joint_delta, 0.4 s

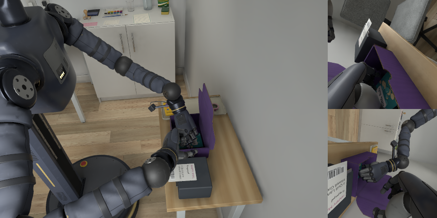R joints 16 62 -26 107 113 -40 -129, 534 -232 161, 82 29 -50, -33 94 0, 20, tips 15 22 124, 15 71 125, 6 44 75, -10 40 66, -21 39 59. L joints 42 7 -58 75 49 -53 -49, 557 -98 18, 37 -2 -93, 0 100 -2, 64, tips 15 8 124, 15 -98 126, 6 -43 72, -10 -41 63, -22 -40 57. Torso joints 689. Base. Camera 432 -678 755, 3 73 -68, 100 -8 -4

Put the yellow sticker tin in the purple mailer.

R500500500500499500501501t500500500i500500500m500500500r500500500l500500500 L527535521609505415560501t500500500i500497499m500499502r500500502l500500501 B500500500
